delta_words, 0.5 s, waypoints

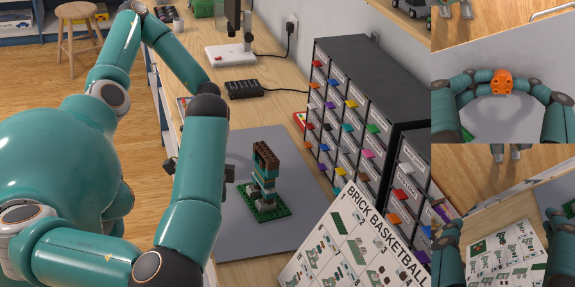R -16 677 730, 0 100 1, 18 -1 98, 126, tips 0 -75 146, 12 74 147, -12 74 147. L -26 940 1268, 0 100 0, 11 -1 99, 26, tips 0 22 130, 12 -21 131, -12 -21 131. Base. Camera 955, 0 57 82, 100 1 0

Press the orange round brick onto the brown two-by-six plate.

R right 0 L right 1 up 13 near 2 cw 1 close 16t500485491i500515493m500515493
